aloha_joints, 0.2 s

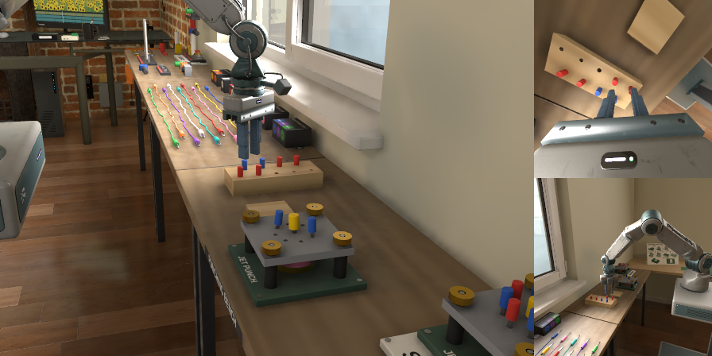R joints -45 52 -42 99 45 47 33, 573 142 91, 1 0 -100, -78 -62 0, 28. Torso joints 528. Base. Camera 327 -883 428, 25 90 -35, 96 -26 2
[-0.783, 0.904, -0.731, 1.732, 0.790, 0.820, 0.579, 0.25, 0.528, 0.000, 0.000, 0.000]

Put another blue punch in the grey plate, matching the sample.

[-0.810, 0.918, -0.697, 1.702, 0.782, 0.813, 0.516, 0.25, 0.528, 0.000, 0.000, 0.000]
